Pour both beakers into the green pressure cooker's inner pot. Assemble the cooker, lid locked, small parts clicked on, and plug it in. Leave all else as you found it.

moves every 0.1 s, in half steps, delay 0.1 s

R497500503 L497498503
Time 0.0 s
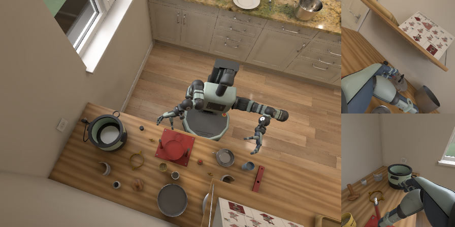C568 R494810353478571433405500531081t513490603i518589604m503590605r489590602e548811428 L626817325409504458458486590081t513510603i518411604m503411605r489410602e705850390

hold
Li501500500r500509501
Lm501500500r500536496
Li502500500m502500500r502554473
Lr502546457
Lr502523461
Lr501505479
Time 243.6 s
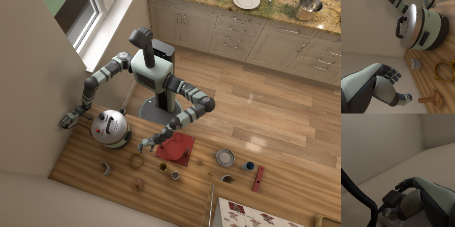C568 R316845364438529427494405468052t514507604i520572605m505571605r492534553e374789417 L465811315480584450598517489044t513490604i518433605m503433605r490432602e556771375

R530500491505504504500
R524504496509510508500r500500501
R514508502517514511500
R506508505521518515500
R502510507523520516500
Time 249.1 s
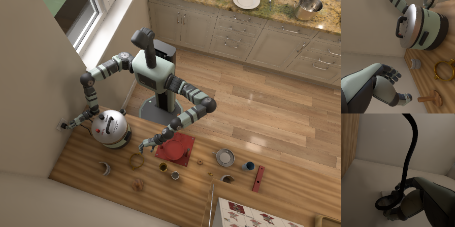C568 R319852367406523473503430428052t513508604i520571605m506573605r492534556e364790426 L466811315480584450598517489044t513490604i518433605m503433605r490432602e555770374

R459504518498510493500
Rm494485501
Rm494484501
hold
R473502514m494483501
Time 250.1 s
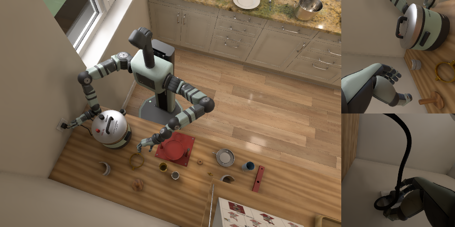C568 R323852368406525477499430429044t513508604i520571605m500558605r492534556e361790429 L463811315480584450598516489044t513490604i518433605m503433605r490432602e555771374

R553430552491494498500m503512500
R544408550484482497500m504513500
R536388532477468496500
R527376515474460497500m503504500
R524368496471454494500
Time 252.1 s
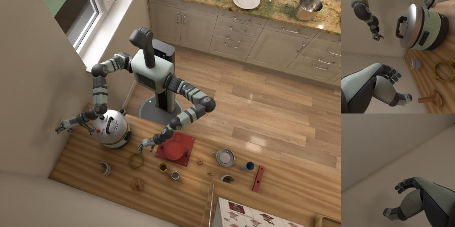C568 R343792336429566474443425466050t513508604i520571605m505571605r492534556e396757421 L465811315480584450598517489044t513490604i518433605m503433605r490432602e556771375

R483482470499520486500
R491480477497514487500
R497484487496508492500
R501490498
hold
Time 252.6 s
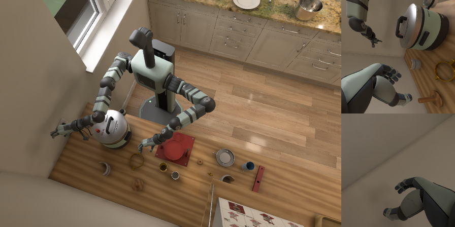C568 R341789329434573483431432475050t513508604i520571605m505571605r492534556e406773408 L465811315480584450598517489044t513490604i518433605m503433605r490432602e556771375

hold
hold
hold
R499498507
R498498509
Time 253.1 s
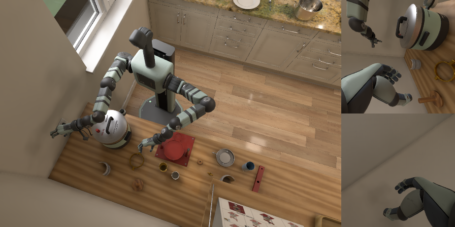C568 R341789329434573483431432475050t513508604i520571605m505571605r492534556e406774408 L465811315480584450598517489044t513490604i518433605m503433605r490432602e556771375

R497498510
hold
hold
hold
hold
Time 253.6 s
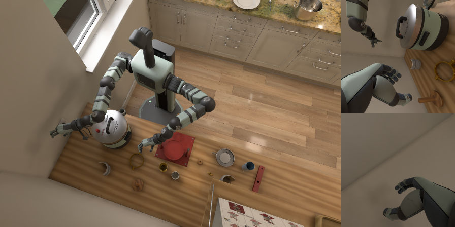C568 R341789330434573483431432475050t513508604i520571605m505571605r492534556e405773408 L465811315480584450598517489044t513490604i518433605m503433605r490432602e556771375

hold
hold
hold
hold
hold
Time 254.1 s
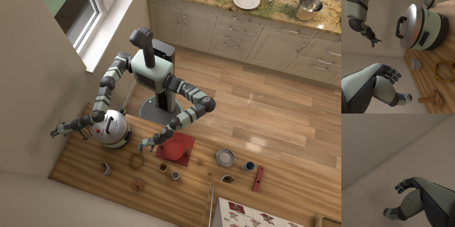C568 R341789330434573483431432475050t513508604i520571605m505571605r492534556e405773408 L465811315480584450598517489044t513490604i518433605m503433605r490432602e556771375

hold
hold
hold
hold
hold
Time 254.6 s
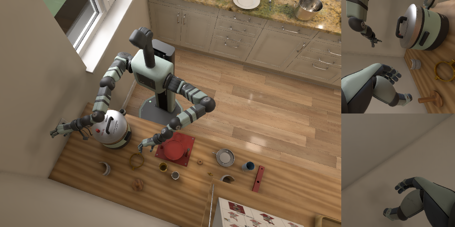C568 R341789330434573483431432475050t513508604i520571605m505571605r492534556e405773408 L465811315480584450598517489044t513490604i518433605m503433605r490432602e556771375

hold
hold
hold
hold
hold
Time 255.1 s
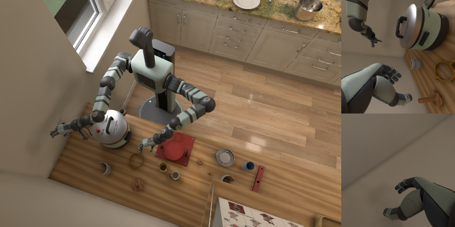C568 R341789330434573483431432475050t513508604i520571605m505571605r492534556e405773408 L465811315480584450598517489044t513490604i518433605m503433605r490432602e556771375

done
